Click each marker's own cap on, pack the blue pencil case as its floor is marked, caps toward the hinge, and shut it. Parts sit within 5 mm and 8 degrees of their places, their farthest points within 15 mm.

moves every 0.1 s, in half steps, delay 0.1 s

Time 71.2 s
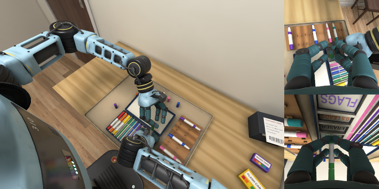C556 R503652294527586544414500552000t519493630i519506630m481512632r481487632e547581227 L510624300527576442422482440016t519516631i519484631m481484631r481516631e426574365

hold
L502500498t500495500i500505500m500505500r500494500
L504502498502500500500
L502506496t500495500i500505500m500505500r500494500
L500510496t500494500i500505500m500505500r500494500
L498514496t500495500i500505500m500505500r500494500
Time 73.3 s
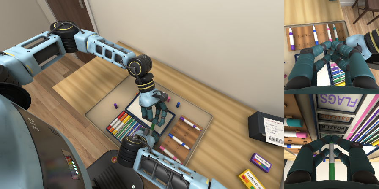C556 R503652294527586544414500552000t519493630i519506630m481512631r481487632e547581227 L511623300527577442422483440000t519506631i519493631m481492631r481505631e427573365

hold
hold
Lt500498499
hold
R498496500 L498498498t500500499i500502499m500503498r500498499
R498492500 L498492500t500507500i500494500m500495500r500506500e504488500
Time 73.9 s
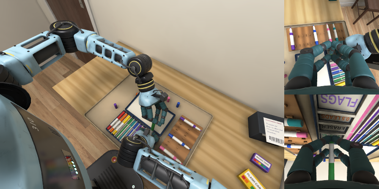C556 R503652294527586544414500552000t519493630i519506630m481512631r481487632e547581227 L511623300527577442422483440000t519506631i519493631m481492631r481505631e427573365

R498482500 L495484511502498500500t500515500i500486500m500487500r500515500e493484505
R496472498498500500500 L487472530504494500500t500516501i500484501m500485501r500518501
R486470500491500507500 L479468559506488497500
R470474503480498518500 L466470592508482497500m500494500r500507500
R453478509467498532500 L458480622510476497500i500498500
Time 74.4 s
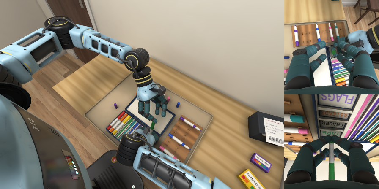C556 R502648294525587542414500552000t519493630i519506630m481512631r481487632e547579227 L509619306530578445424484436028t519522631i519478631m481478632r481522631e424570366

R435480515453498546500 L451490638510472497500
R424478519444498555500 L450500647512470497500
R416476524438496559500 L449512649512470497500e398492506
R412480526437496564500 L449526651514470496500e405498499
R413490528435496566500 L449542651514468496500e417500495
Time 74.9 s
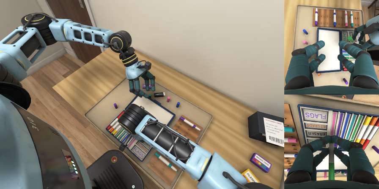C556 R489645296495599509415491552000t519493630i519506630m481512631r481487632e545577236 L500618334542580458438491422030t519523631i519477631m481477631r481523631e404568369

R417502528437496564500 L452552642514470496500
R423514527441496561500 L454552630512472497500
R434524524450498552500 L464544605510478497500
R452534518462498541500 L474530571
R469538510477500527500 L486518540504492500500
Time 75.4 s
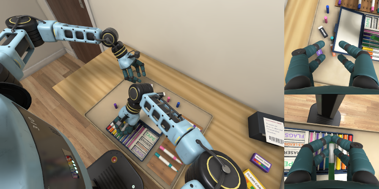C556 R473646301457585469420480557000t519493630i519506630m481512631r481487632e534586251 L491627361551582472453499412030t519523631i519477631m481477631r481523631e389569368

R484536502e472522517
R494530499 L498502504
R498520498 L500500498502498500500
hold
hold
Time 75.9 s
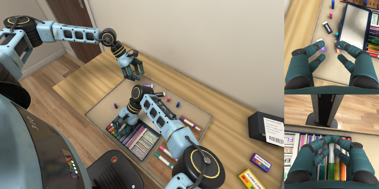C556 R470652302450578462422478558000t519493630i519506630m481512631r481487632e528592255 L490629365551582474456500410030t519523631i519477631m481477631r481523631e388569368

hold
hold
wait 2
R502500496 L500498496
L502496496
hold
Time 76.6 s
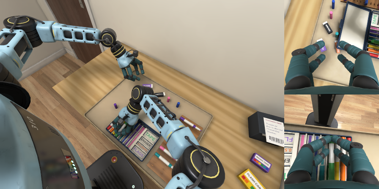C556 R470653302450578463422478558000t519493630i519506630m481512631r481487632e528592255 L490629365552582475456500410030t519523631i519477631m481477631r481523631e387569368

hold
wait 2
R500498498t500500499i500499499m500494498r500506498 L502500496500496500500
R500496498t500494501i500506501m500501499r500500499 L505500493500490500500
Rt500487501i500514501m500508500r500493499 L513498486500476500500
R500494498t500485501i500516501m500511499r500490499 L520498482500458500500
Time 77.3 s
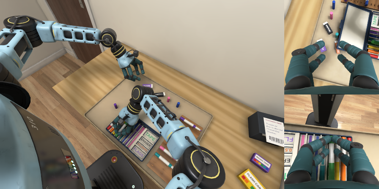C556 R470653302450578463422478558000t519491630i519507630m481513632r481487632e528592255 L491629365552582476458500409030t519523631i519477631m481477631r481523631e388569368

R500492496 L528498477500442500500
R502484496t500495500m500506500 L535498472500430500500
R505470493498502500500m500502500 L539498469500422500500
R511458491498508500500 L541498467500418498500
R524458481496524502500 L541496469502416498500
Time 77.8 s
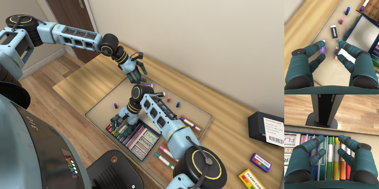C556 R470650302450578463422478559029t519477631i519523631m481523631r481477631e529591254 L496629361556583497494500400030t519523631i519477631m481477631r481523631e391569368

R539466469493540505500 L541498469502416496500
R555480455489556509500 L541506469502416498500
R569490448489568509500 L541520467502416498500
R574496443487574512500e557498361 L537538470502422498500
R576498443487576512500e546492354 L529556473502432498500
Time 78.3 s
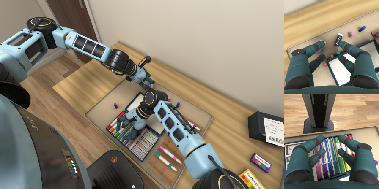C556 R478644296439575475442479579030t519477631i519523631m481523631r481477631e539590240 L504631356549583528549500413030t519523631i519477631m481477631r481523631e407572369

R578498443485578512500e534486353 L520564480502450498500
R578498443485578510500 L511562487500468498500
R578498443485578510500 L503548494500482500500
R578498443487578510500 L500530496500492500500
R578498443487578512500 L498516498
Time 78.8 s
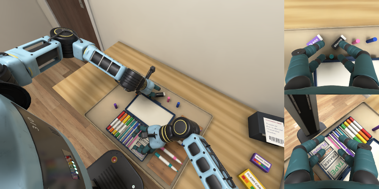C556 R494644286428569505493485599030t519477631i519523631m481523631r481477631e546587210 L509642353538582543575500434030t519523631i519477631m481477631r481523631e422580365

R580502445487578512500
R578508445485576512500
R574514447487572510500
R563522455489560507500
R548526466493546505500
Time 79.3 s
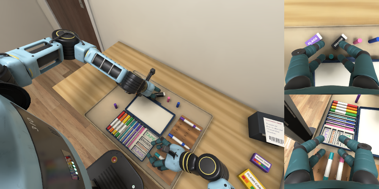C556 R510645276434566537545495589030t519477631i519523631m481523631r481477631e542581184 L509644353537582543576500435030t519523631i519477631m481477631r481523631e422582364

R530524478494530503500
R515516488
R506508495
L498498500
R498502500500500500500
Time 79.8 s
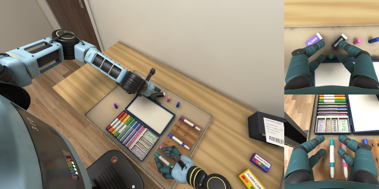C556 R517649272442566548563500577030t519477631i519523631m481523631r481477631e539578178 L509644353537582543576500435030t519523631i519477631m481477631r481523631e422582364

R496500500
hold
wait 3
R496498500 L496500502
hold
hold
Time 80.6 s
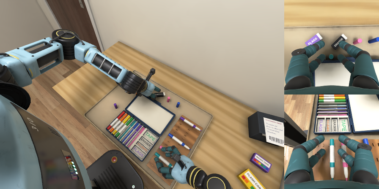C556 R517649272442566548563500577030t519477631i519523631m481523631r481477631e539578178 L509644353537582543576500435030t519523631i519477631m481477631r481523631e422581364

hold
hold
R498514502t500505500i500495500m500495500r500505500 L496508498t500494500i500505500m500505500r500495500
R500526502 L496520498500502500500
R500534502t500505500i500495500 L496528498t500494500i500505500m500505500
R500530500t500505500i500495500m500495500r500505500 L496530498t500494500i500505500m500505500r500495500
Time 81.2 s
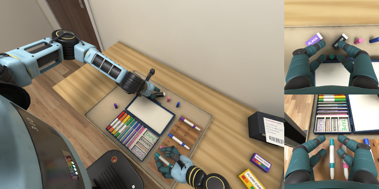C556 R516651272442565548563500577024t519480631i519520631m481520631r481480631e539579179 L508645353537582543576500434023t519519631i519480631m481480631r481520631e422582364

R498520500t500505500i500495500m500495500r500505500 L496526498t500494500i500505500m500505500r500495500e506504497
Rt500505500i500495500m500495500 L498520498t500494500i500505500m500505500
Rt500505500i500495500m500495500r500505500 Lt500494500i500505500m500505500r500495500
Rt500505500i500495500m500495500r500505500 L498504500t500494500i500505500m500505500r500495500
Rt500505500i500495500m500494500r500505500 Lt500494500i500505500m500501500r500501500
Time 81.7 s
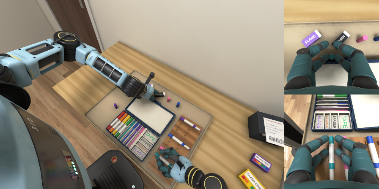C556 R517654272442565548563500577010t519488631i519513631m481515631r481484631e539581180 L508650353538582543575500434008t519511632i519487631m481486631r481514631e423583364

Rt500505500i500495500m500494500r500506500 Li500505500r500501500
Rt500505500i500495500m500493499r500507499 Li500505500
R498504500t500504500i500495500m500492499r500508499 Lt500498499i500502499m500503499r500498499
Rt500501500i500498500m500496499r500504499 Lt500495497i500506497m500508497r500492497
Rt500503498i500495497m500492496r500509496 L498498500t500496498i500505498m500507498r500493498
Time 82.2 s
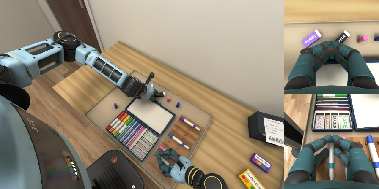C556 R517654272442566548563500578000t519494632i519508632m481513633r481485633e539581180 L508650353538582543575500434000t519506632i519492632m481487631r481515631e423583364

R498500500r500509496 L498492500m500506498r500494498
R498494500i500495497 L498478500i500504498
R498478500 L500444500
R496460500502498498500 L500406498
R491440505501490490500m500493498e503472494 L499370492500506498500
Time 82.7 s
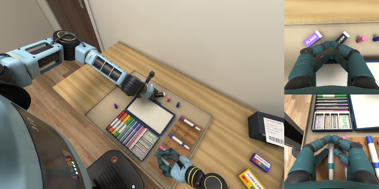C556 R517654272442566548563500577000t519494631i519507631m481511631r481486632e539581179 L508648353538582543575500434000t519505631i519492631m481488631r481514631e422582364

R485428510504482479500 L496352484498516498500
R476428519506468465500 L496364468496534498500
R469438526509456453500i500496498 L499390452494552499500
R465458530510446443500t500502499 L499428438494568499500
R463478532511442436500 L500460430492578497500
